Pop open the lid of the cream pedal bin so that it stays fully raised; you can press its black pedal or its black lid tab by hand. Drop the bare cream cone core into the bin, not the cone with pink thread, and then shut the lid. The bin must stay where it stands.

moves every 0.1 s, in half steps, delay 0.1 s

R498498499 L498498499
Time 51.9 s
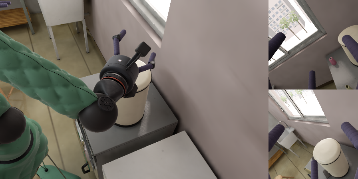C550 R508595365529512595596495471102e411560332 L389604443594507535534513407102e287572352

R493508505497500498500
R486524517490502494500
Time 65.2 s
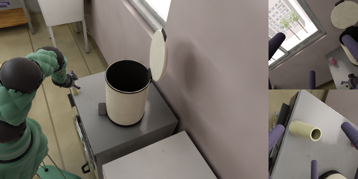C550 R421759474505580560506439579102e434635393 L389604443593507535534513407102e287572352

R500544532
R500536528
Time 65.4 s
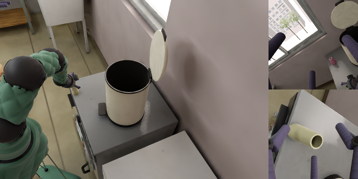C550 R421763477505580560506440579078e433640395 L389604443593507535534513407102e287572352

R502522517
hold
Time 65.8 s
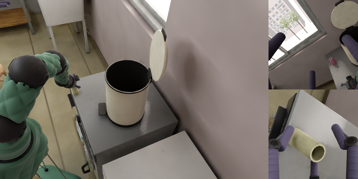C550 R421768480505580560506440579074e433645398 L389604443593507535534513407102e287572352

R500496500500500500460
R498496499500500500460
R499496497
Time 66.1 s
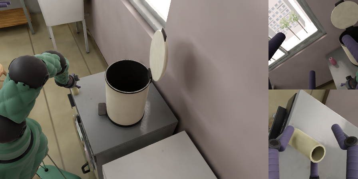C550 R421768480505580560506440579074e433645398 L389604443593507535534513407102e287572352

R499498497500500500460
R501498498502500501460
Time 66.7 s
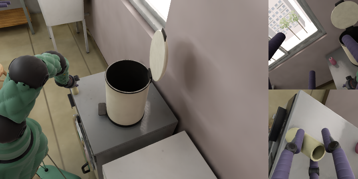C550 R421768480505579561506439579036e433646398 L389604443594507535534513407102e287572352

hold
hold
R500472496
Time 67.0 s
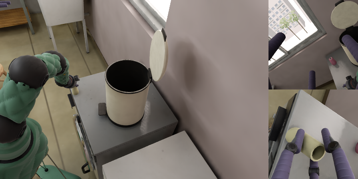C550 R421768480505580560506439579036e433645398 L389604443593507535534513407102e287572352

R501446491
R506410485500504500500
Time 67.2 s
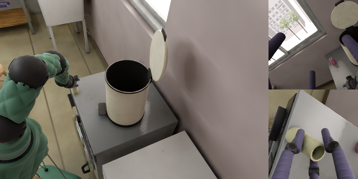C550 R421767480505580560506439579036e433645398 L389604443593507535534513407102e287572352

R514388480500508500500
R526370478500516500500
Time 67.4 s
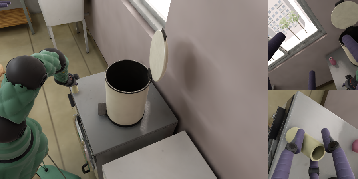C550 R421761479505579561506439579036e433639397 L389604443594507535534513407102e287572352

R541362477500522500500
R551360476501528498500
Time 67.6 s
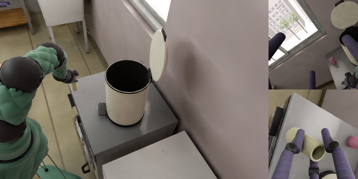C550 R423752478507579561509439579036e434631394 L389604443594507535534513407102e287572352

R560360476501532498500
R562362476501536498500
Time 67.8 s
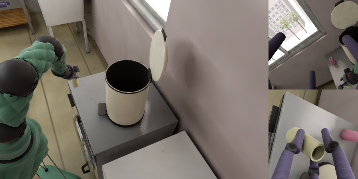C550 R427741476511579560514439578036e435621391 L389604443594507535534513407102e287572352

R564362477500536500500
R563362474500538500500
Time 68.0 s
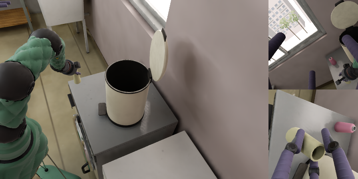C550 R432730475517578560521438576036e436612388 L389604443594507535534513407102e287572352

R565360475499538497500
R563360474499536497500
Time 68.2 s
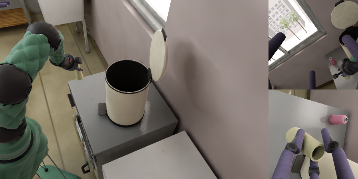C550 R437719473523578558528438573036e438604384 L389604443594507535534513407102e287572352

R563360474499536497500
R563362474500536500500
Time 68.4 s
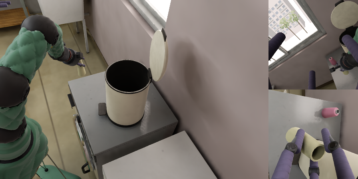C550 R442708471529578555535437570036e438596380 L389604443594507535534513407102e287572352

R566362473500538500500
R572366470500540500500
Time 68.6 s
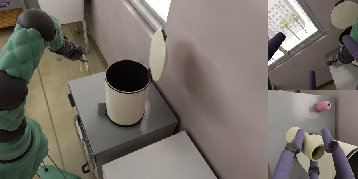C550 R447698469534578553541437566036e439589376 L389604443594507535534513407102e287572352

R579372467501542498500
R590382459501544498500
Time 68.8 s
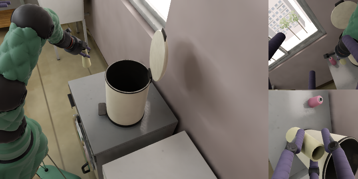C550 R452687467540578549548437561036e440583371 L389604443594507535534513407102e287572352

R600394454501548498500
R614414446501550498500
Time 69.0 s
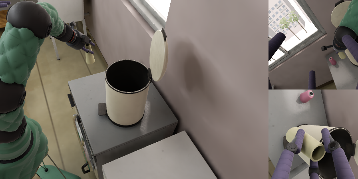C550 R459678465545577545554436555036e440579367 L389604443594507535534513407102e287572352

R623434442501552498500
R631460437501554498500
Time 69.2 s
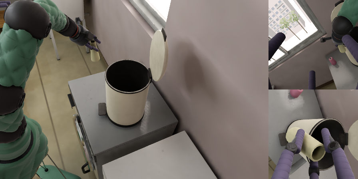C550 R467670461551577539561436547036e442577363 L389604443594507535534513407102e287572352

R636482432501554498500
R634506431502550497500
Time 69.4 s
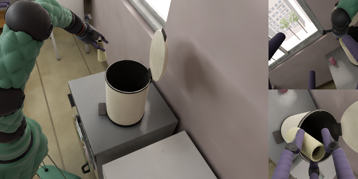C550 R477667456556577531567436538036e444576361 L389604443594507535534513407102e287572352

R626526434502546497500
R610554441501540498500
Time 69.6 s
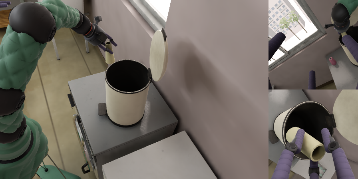C550 R488666451560576523571436528036e446577360 L389604443594507535534513407102e287572352

R591578450499532497500
R567596464499522497500e530554536
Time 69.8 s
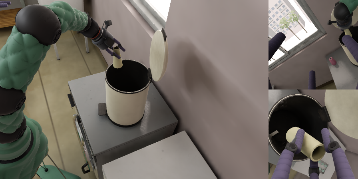C550 R497670446563576516574435519036e449579361 L389604443593507535534513407102e287572352

R543604476
R524594486501506498500
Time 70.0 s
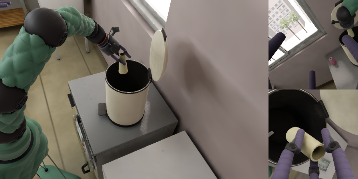C550 R504677443564576511575435514036e452582364 L389604443593507535534513407102e287572352

R512576491
R504548493
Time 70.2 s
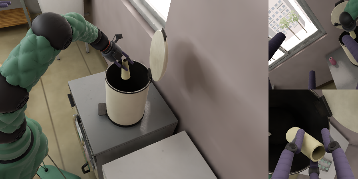C550 R506685442565576510575434512036e453587367 L389604443593507535534513407102e287572352

R500524496
hold
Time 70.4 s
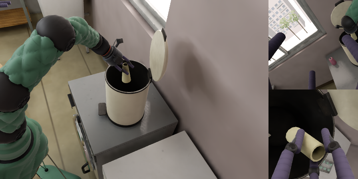C550 R507690441565575510575434512036e454589368 L389604443593507535534513407102e287572352

hold
hold
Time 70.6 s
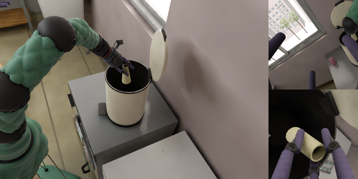C550 R507691441565575510574434511036e455590369 L389604443593507535534513407102e287572352

hold
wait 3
R497496498
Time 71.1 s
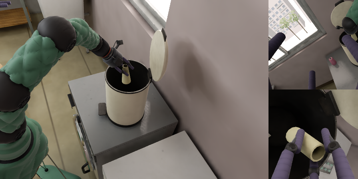C550 R507692441565575510575434512036e455590369 L389604443593507535534513407102e287572352

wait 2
R497498498500500500522
hold
R499498497
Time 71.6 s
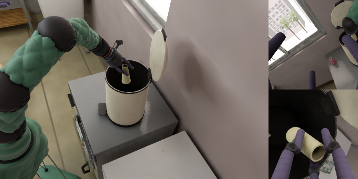C550 R507692441565575510575434512036e455590369 L389604443593507535534513407102e287572352

R499496497
hold
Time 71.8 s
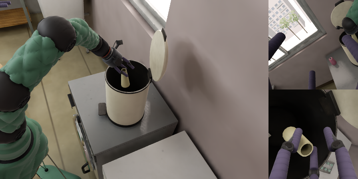C550 R507692441565575510575434512053e455590369 L389604443593507535534513407102e287572352

hold
hold
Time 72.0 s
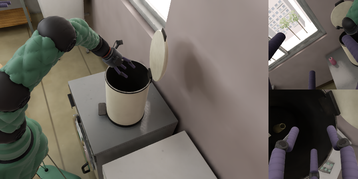C550 R507692441565575510575434512058e455590369 L389604443593507535534513407102e287572352

hold
hold
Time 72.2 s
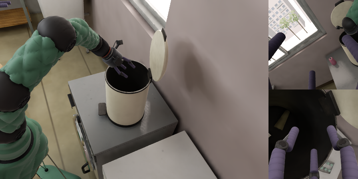C550 R507692441565575510575434512058e455590369 L389604443593507535534513407102e287572352

R504474500500502500500
R510450503500504500500
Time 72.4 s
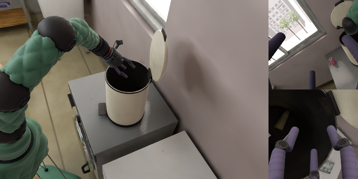C550 R507692441565575510575434512058e455590369 L389604443593507535534513407102e287572352

R518414505500506500500
R524390507500508500460
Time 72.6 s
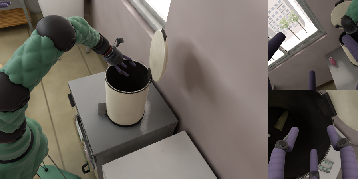C550 R508688442565575509575434511058e454589368 L389604443593507535534513407102e287572352

R528372507500508500460
R532362509500510500460
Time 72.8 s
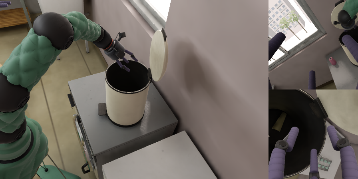C550 R510679442565575508575434509058e454586366 L389604443593507535534513407102e287572352

R533358510500510500500
R533356510500510500500
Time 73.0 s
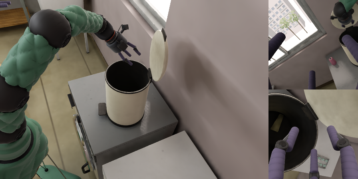C550 R513668443565575506575434507057e453583364 L389604443593507535534513407102e287572352

R535356511500510500460
R540358511500510500464
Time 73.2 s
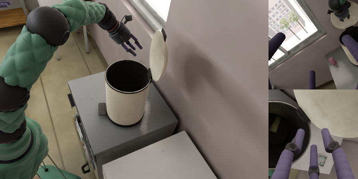C550 R515657444565575504575434505027e453580363 L389604443593507535534513407102e287572352

R549362512500508500500
R560368511500508500500
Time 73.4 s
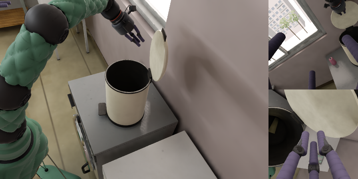C550 R519646445565576502575435503018e452578363 L389604443593507535534513407102e287572352

R581386512
R601408512
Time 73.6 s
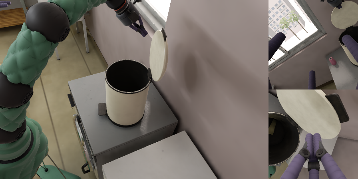C550 R524636447565576501576435502002e453578364 L389604443593507535534513407102e287572352

R615438513
R618464512501502498500
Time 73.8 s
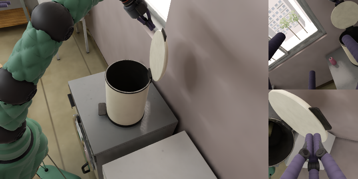C550 R532629448565576500576435501002e455579367 L389604443593507535534513407102e287572352

R599498508
R575524506
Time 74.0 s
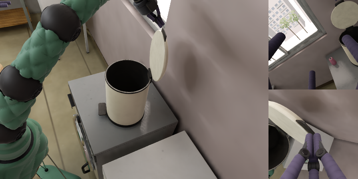C550 R541627449565576500576435501002e458582371 L389604443593507535534513407102e287572352

R537540500
R502544497
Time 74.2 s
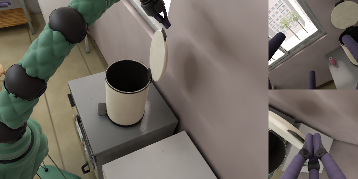C550 R547629450565576500576435500002e461586374 L390604443593507535534513407102e287572352

R465532494
R434516490
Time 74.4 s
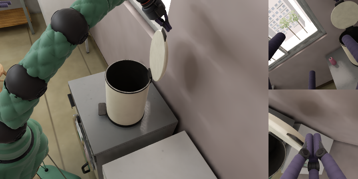C550 R548633449566576500575434500002e462587374 L390604443593507535534513407102e287572352

R408508487
R393512485
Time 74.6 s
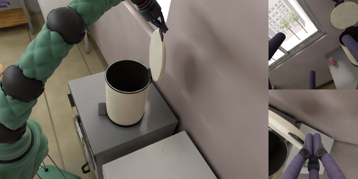C550 R543634449566575500575434500002e461585372 L389604443594507535534513407102e287572352

R388514486
R386518485
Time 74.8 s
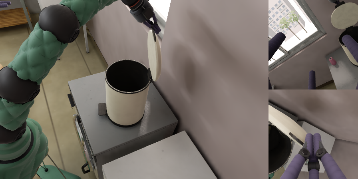C550 R534635448566575501575434500002e458582369 L389604443594507535534513407102e287572352

R389522485
R394526483
